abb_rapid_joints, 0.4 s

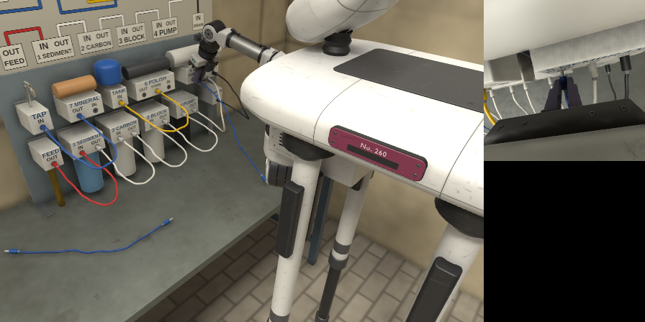R joints 64 103 -79 72 95 -79 11, 872 -269 338, 44 0 -90, -2 -100 0, 12. Torso joints 614. Base. Camera -154 637 855, 55 -63 -55, -74 -67 3
MoveAbsJ [63.6,103.4,-79.2,71.6,94.7,-78.7,11.5], vmax, fine, tool0;
g_MoveTo 12.3;
Set_torso [614.4];
Set_base [0.0,0.0,0.0];

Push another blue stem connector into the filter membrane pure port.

MoveAbsJ [62.9,103.3,-79.3,70.6,94.5,-78.6,11.1], vmax, fine, tool0;
g_MoveTo 0.2;
